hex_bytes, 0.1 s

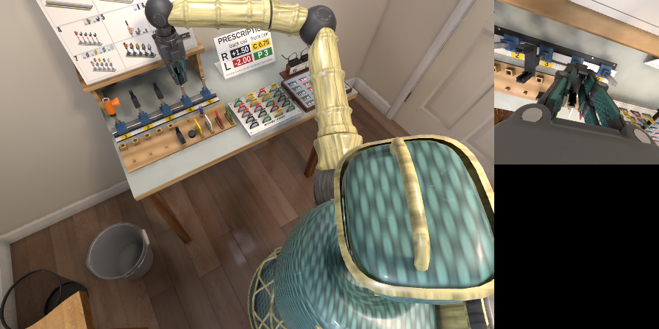R -262 669 786, 0 100 -1, 87 0 49, 18. Base. Camera 817, -1 86 51, 100 1 0

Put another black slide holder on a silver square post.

8037FF830800800800FFF800800800
